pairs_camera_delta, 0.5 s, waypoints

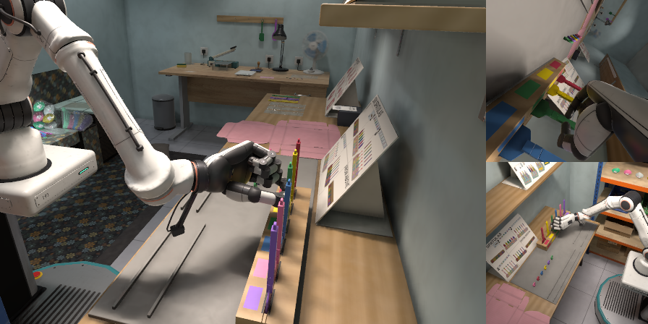R 104 66 727, 96 27 -12, 22 -39 89, 2, tips 25 49 155, 26 81 157, 9 64 89, -14 61 79, -31 59 72. Base. Camera 1315, 3 -91 -42

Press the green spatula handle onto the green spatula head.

position x=+0 y=-3 z=-2 rotation rx=-0.3 ry=+0.1 rz=-0.3 grip=-2 thumb thumb_x=+2 thumb_y=+12 thumb_z=-5 index index_x=+2 index_y=-12 index_z=-6 middle middle_x=+0 middle_y=+0 middle_z=+0 ring ring_x=+0 ring_y=+0 ring_z=+0 little little_x=+1 little_y=+0 little_z=+0 | base forward=+0 left=+0 turn_left=+0.0
